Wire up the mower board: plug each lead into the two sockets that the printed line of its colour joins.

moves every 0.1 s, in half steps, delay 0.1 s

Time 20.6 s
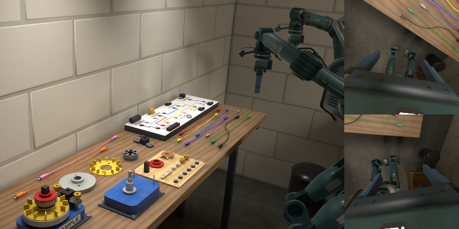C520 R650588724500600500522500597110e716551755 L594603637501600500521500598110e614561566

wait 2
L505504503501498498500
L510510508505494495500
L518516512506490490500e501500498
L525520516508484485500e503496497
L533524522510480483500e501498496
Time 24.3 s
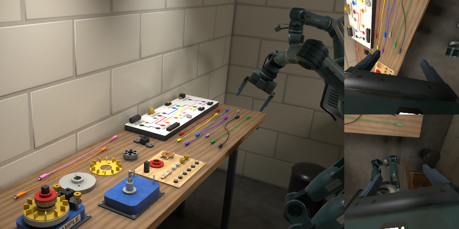C520 R650588724500600500522500597110e716551755 L591623647463593508586538466110e618552570

L542538427449474480500
L536528434448480485500
L530520442451484488500
L524512452456488491500
L519506462461492494500
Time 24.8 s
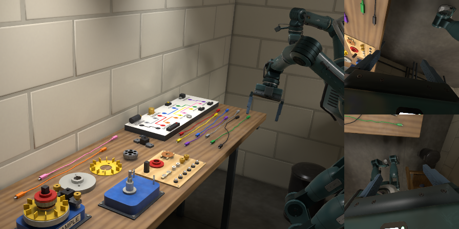C520 R650588724500600500522500597110e716551755 L601631630479591463596512474110e618552582

L515502471470494496500e504500538
L511500478476496496500e506498529
L508498483483496498500
L504500491489498499500
L501500496
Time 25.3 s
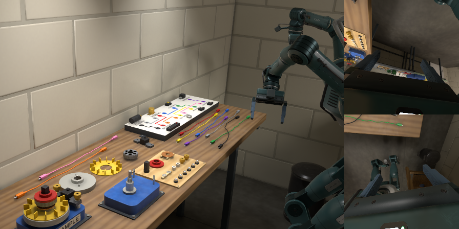C520 R650588724500600500522500597110e716551755 L605632622486577438598501479110e618553591

hold
hold
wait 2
R499502496496502501500
R500502492490504503500
R499504488486506504500e511506503
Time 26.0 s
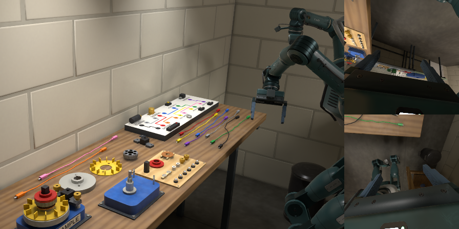C520 R650588723499600498523502597110e716552755 L605632622486577437598500479110e618553592

R498506484480508503500e515506502
R496504478474512505500e516510504
R493502473469514506500e517518508
R491500467465516507500e519520509
R490496463458520507500e522524511
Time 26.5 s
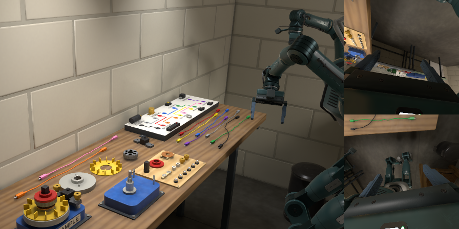C520 R648589718493597476532525591110e720555756 L605632622486577437598500479110e618553592

R485488460452522507500e522528513
R481480460446526506500e522534513
R477470461441528505500e523538515
R474460464435530503500e521542515
R471450468430532500500e519546516
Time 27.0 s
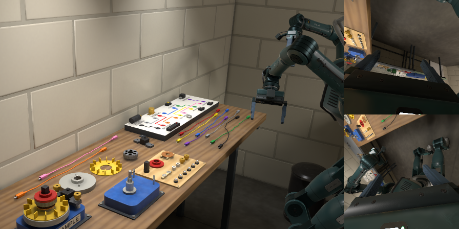C520 R643584707477574436548566558110e726563760 L605632622486577437598500479110e618553592

R465440476427532497500e515548517
R460432488422532494500e510548516
R455430502416534487500e504552515
R450430515414532482500e500554516
R446436529413530476500e494554516
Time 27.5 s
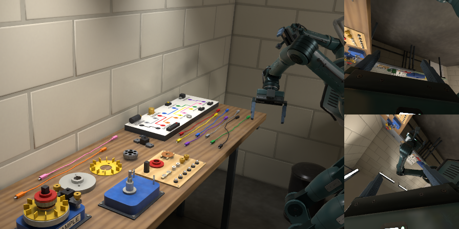C520 R634569703457524413559580492110e729575764 L605632622486577437598500479110e618553592

R439446543409528469500e488556516
R433464551409524462500e481552515
R426486555411522453500e473548514
R418512551413518447500e469544515 L500500500
R416538541416514440500e462538514
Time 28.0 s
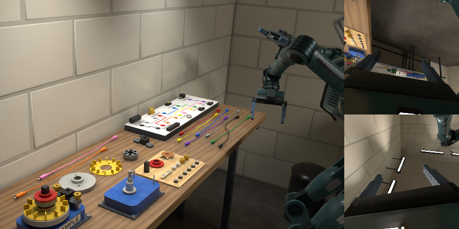C520 R615557716431470434566512426110e725590768 L605632622486577437598500479110e618553592

R416564527422508432500
R419588507427504426500
R428610486433504421500e450522507 Le499500498
R443626464442500416500e448508506
R456646443446498407500e441502503 Le500498500
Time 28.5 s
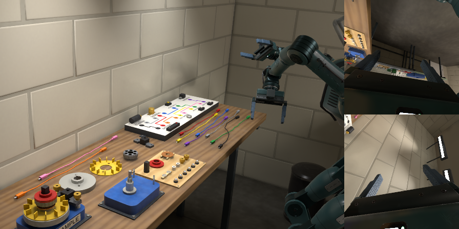C520 R594578719411486457539427443110e713599771 L605632622486577437598500479110e618553592

R478654431458498406500e438498502
R500648430471502406500e437490498 Le502500499
R522642434479504406500e436480494 Le502500501
R536626449491508411500e438472492 Le502500501
R545610467503514417500e439468489
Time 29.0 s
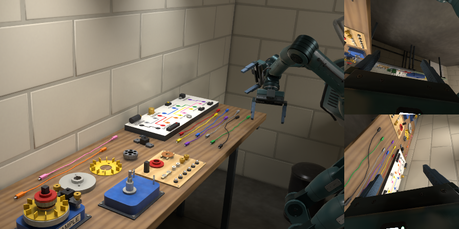C520 R593618701424547455461412473110e697597770 L605632622486577437598500479110e618553592

R548592487511520425500e443460486
R551574505519524433500e445454481
R551556521526526441500e454454481
R550540532530528449500e459452480
R550526540532530456500e465448476
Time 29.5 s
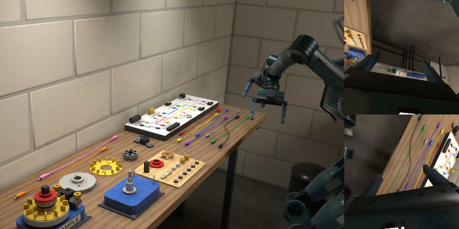C520 R605638700458587475415453478110e682586766 L605632622486577437598500479110e618552592

R548512547533532462500e471452477
R545502552535532468500e478456479
R541494551536530472500e480456478
R538486548533528477500e484458477
R533480545530526482500e488462478
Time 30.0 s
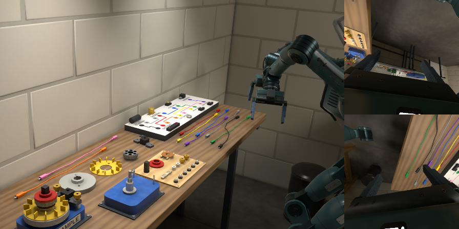C520 R619640714491598515400491500110e675574760 L605632622486577437598500479110e618552592

R529478540529522486500e491468482
R525480533526518489500e491472484
R520482528521516492500e494476487
R516484521515512494500e497482490
R510488514511508495500
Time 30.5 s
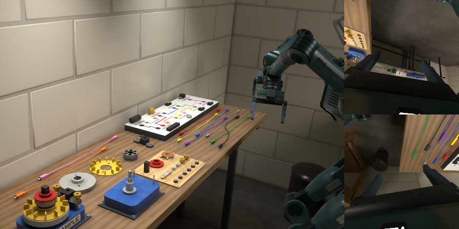C520 R626634723506592538402499518110e672565756 L605632622486577437598500479110e618552592

R504494507
R503498503502502499500
hold
R500500500
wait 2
R500510500e499508498 L500510500e498512499
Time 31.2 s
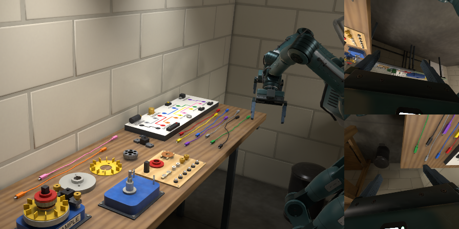C520 R627633725509591541402500521110e672564755 L605632622486577437598500479110e618552592

R500524500e499524498 L500526500e498528499
R500540500e498538499 L500540500e498540501
R500550500e496544499 L500550500e497546503
R500548500e496544499 L500548500e497544503
R500540500e498540501 L500542500e501540502
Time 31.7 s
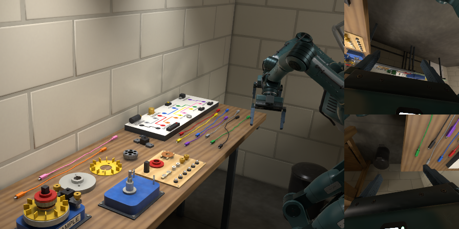C520 R627641725509591541402500521110e672571755 L605640622486577437598500479110e617560592

R500536500e500538500 L500536500e500538500
R500536500e500538500 L500536500e500538500
R500538500e500538500 L500536500e500538500
R500530500e504534499 L500528500e504534499
Re504520499 L500512500e505520497
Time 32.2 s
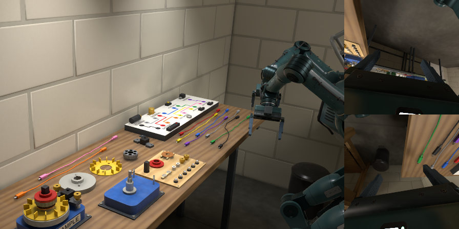C520 R627652725509591541402500521110e672582755 L605651622486577437598500479110e617571593

hold
hold
hold
hold
hold
B507501495
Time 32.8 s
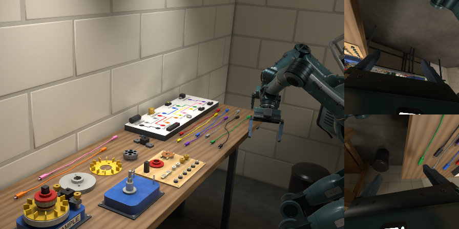C520 R627654725509591541402500521110e672584755 L605653622486577437598500479110e618573592

B519502486
B533503477
B544505469
B553505463
B559505458
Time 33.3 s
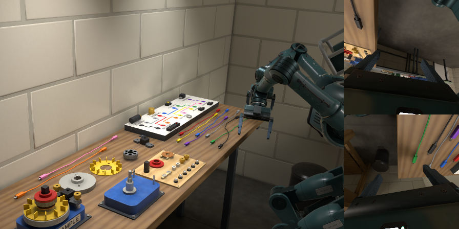C520 R620654731511591540404500527110e667584758 L592652630482577438596500472110e603573599

B562505456
B561506457
B556506460
B549505465
B540503471
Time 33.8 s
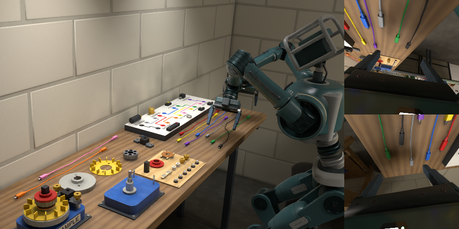C520 R605654747517591538409500541110e655584768 L563653651474577441591500459110e566573621

B528502479
B515502489
hold
hold
hold
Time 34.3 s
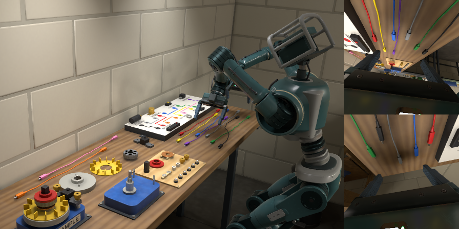C520 R599654757520591537412500548110e651584773 L548653665469577444588500452110e552573632

hold
hold
hold
R503502505505500497460 L503504503500500500460
R507504511511500495460 L505510505500500500460
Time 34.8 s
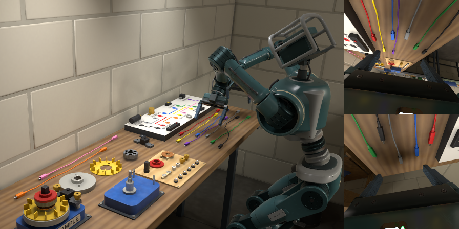C520 R599654757520591537412500548110e651584773 L549653664469577444588500452110e553573632

R510512514518500491460 L508518506500500500460
R512518513524500487460 L508524506500500500460
R506522509522500488460 L505526505500500500460
R503522505518500489460 L502526501500500500460
R503520503512500493463 L502522501500500500462
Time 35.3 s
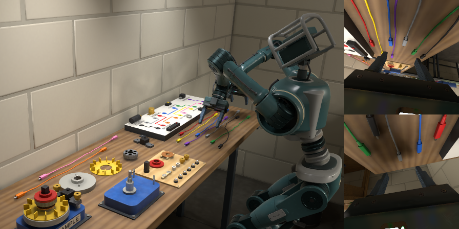C520 R601658760528580552412500548069e644584770 L550658666469577444588500452070e552576635

R502516501507500496500 L501518502
R500510500504500499500 L500510500
R500506500
L500502500
hold
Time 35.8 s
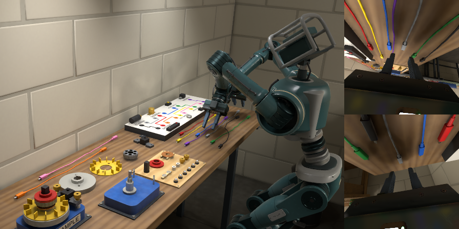C520 R602661760531577557412500548036e639585769 L551661666469577444588500452036e552578637

hold
hold
R500508500500500500485 L501508498500500500485
R500516500 L501518498500498500500
R500524500 L499526498
R500528500 L499530498500498500500e499512513
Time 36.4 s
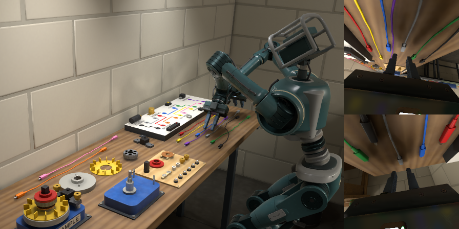C520 R602663760531577557412500548022e638586769 L551663666469577443588500452021e551580637

R500530500 L500532500500498500500
R500526500 L500528500
R500520500 L500522500
R500514500 L500516500
R500508500 L500512500
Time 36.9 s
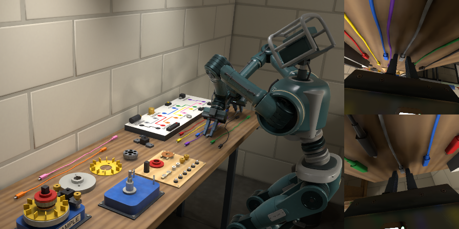C520 R602670760531577557412500548021e635589770 L551671666470576443589500453021e550583640

R498504501
hold
R498500501500500500479 L500512500502500499479
hold
hold
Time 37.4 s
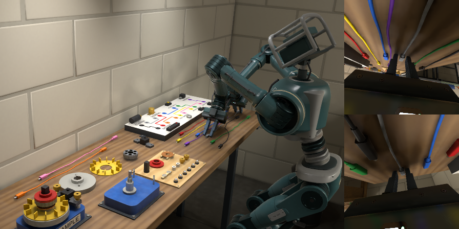C520 R602671760530577557412500548019e635590770 L551671666469576442589500453021e551584641

hold
hold
hold
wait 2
R495482497498500501500e507484496 L494494502506500498500
R492466494495500505500e520476499 L492478500512500497500
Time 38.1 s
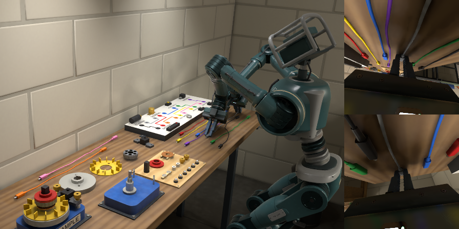C520 R602670760530577556412500548011e635590770 L551671665470576442589500454011e551584641

R487464491488500516500e539482508 L489468497522500496500
R483470490480500524500 L489470497529500494500
R477476490477502529500 L485474498534498495500
R474480488477504531500 L481478497536496495500
R472482487477506531500 L477482498536496495500e487486414
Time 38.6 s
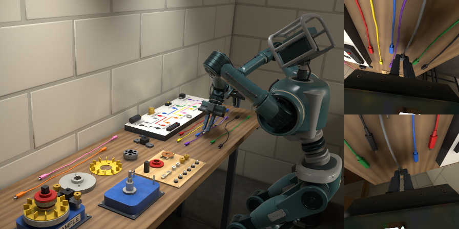C520 R598662758517587545413492549011e646586772 L548664665473587460589507455011e547577626

R469482485477506531500 L475484498536496495500e490492416
R464484483477506529500 L473484499536494495500
R457484480477508529500 L468484498536494495500
R453484477477508529500 L467486499534494495500
R450486476477510529500 L463486500534492495500
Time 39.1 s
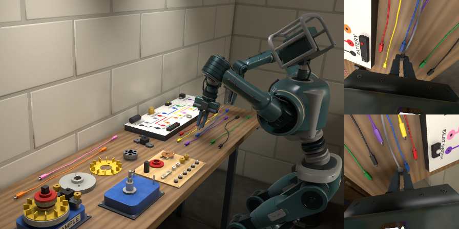C520 R587657753490597523422478558011e657590776 L540659665479598494592517464011e544577602

R445486473477510529500 L461486500536492495500
R440486470476512527500e496504501 L457488501535492493500
R436486470476512527500e487502499 L455488502533490491500
R431486467476512527500e481504499 L451488503533490491500
R428486463474514526500e472506497 L449488503533490491500
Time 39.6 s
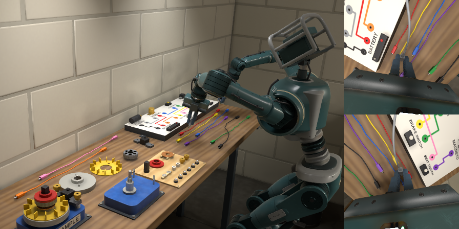C520 R571653746467594504435474571011e657592777 L528655665485596524595520478011e544585581

R421486459473514524500 L447488504535490491500
R415488452473514524500 L446488508535488491500
R411490447473516524500 L447490512532488489500e502528475
R408490442473516522500 L449490518530488490500
R405490438474516519500 L452492523530488490500
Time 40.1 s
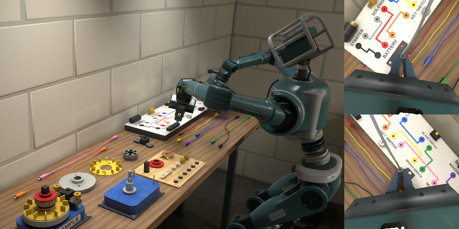C520 R548650733446583488452481585011e645594775 L514651667489585552599516495011e544595570

R404492437474516519500e428508472 L453494525530488488500
R406494436474516519500e429508467 L455494526530488488500
R407496438476516517500e428514463 L455494526528488488500
R405498438477516514500e424516456 L453494527526488489500
R404500443484518510500 L448498522519486493500
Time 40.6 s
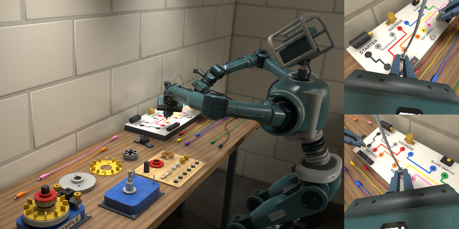C520 R522649716431569479467495594011e625596767 L501649674491569572600504509011e542602570

R406502449491520506500 L445500519511484495500
R404508451495522503500 L443506517504484499500
R405512455499522502500 L443510519500484500500e486494539
R418518466502518501500 L451516517500486500500
R438520477502512501500 L459518517501488502500
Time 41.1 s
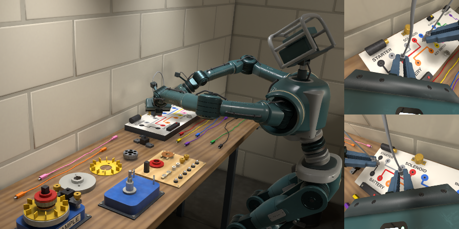C520 R496650702425564488485501599011e604602748 L486651679483564574597500523011e538605577

R458522490500508500500 L470520512
R475518500e485510475 L482516509500498500500
R486512502 L491512505
L497506503
hold
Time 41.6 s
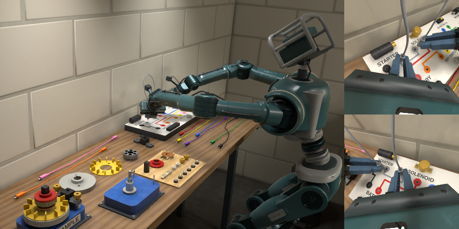C520 R488655700424564492490501599011e596606738 L480655682479564574596500527011e536607583

R501500502 L500500500
hold
hold
hold
R501510502502500501500 L496504501498500501500
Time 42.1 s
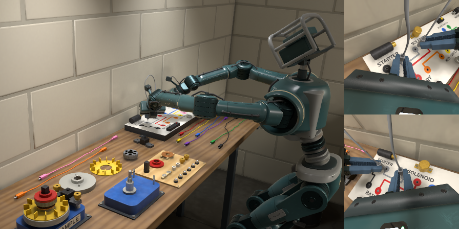C520 R488655701424564492490501599011e596606738 L479655682479564574596500527011e536607583

R501520504503500503500 L495510503
R501524502 L495512503498500499500
R501522502 L496508501
R500518500 L500510500
R500516500 L502514499
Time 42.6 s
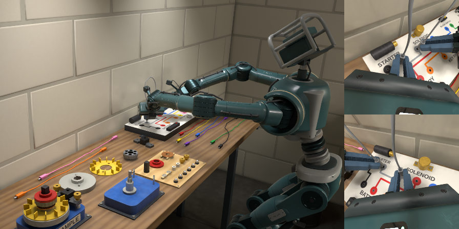C520 R488660701423563493490499599011e596609738 L478657682480565573596500527011e535608585

R500516500502500499500 L500518500
R499524502 L500522500498500499500
R499532502500502494500 L500530500493500498500
R499538502502502491500 L500536500
R499540502502500491500 L500536500
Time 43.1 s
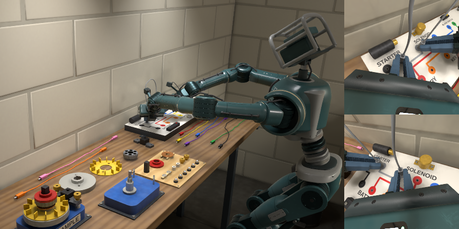C520 R488662701423563493490499599011e596610738 L478659683478565572596501528011e535610585

L500534500493502496500
hold
hold
hold
hold
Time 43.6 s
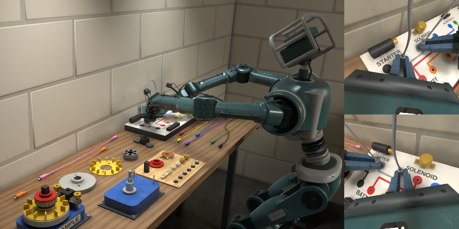C520 R488663701423563493489498599011e595611737 L478660683479566572596501527011e535610586

R499518502501502496500 L500516500497500497500
R499506502499502498500 L500504500499500498500
R499500502499500498500 L500498500
R499498504500500500500 L500496500500500500500
R499496504
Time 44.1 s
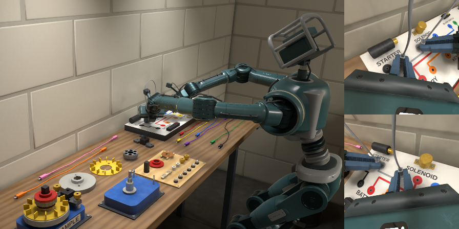C520 R488663701423563493490499599011e596611738 L478660683479566572596500527011e535610585

L500494500
hold
hold
R501496502500502500515 L500494500502500499515
Re499490496
Le500496500
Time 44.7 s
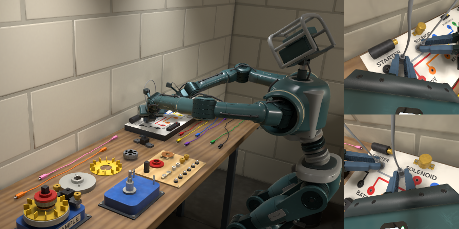C520 R488662701423563493490499599017e596611738 L478660683479566573596500527014e535610585

hold
R500502500
hold
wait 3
L502502499
hold
